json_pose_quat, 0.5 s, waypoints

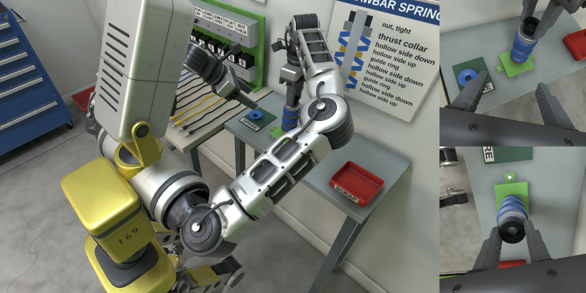R 509 -59 165, 0 -1 -100, 99 14 0, 32. L 413 28 176, 59 -39 -70, -56 -83 0, 68. Base. Camera -76 -443 676, 42 55 -72, 75 -66 -7
{"right": {"position": [0.509, -0.059, 0.165], "rotation": [0.003, 0.657, 0.754, -0.002], "gripper": 0.032}, "left": {"position": [0.413, 0.028, 0.176], "rotation": [0.110, 0.883, -0.269, 0.369], "gripper": 0.068}, "base": [0.000, 0.000, 0.000]}

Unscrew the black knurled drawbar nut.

{"right": {"position": [0.510, -0.056, 0.165], "rotation": [0.001, 0.119, 0.993, 0.001], "gripper": 0.022}}
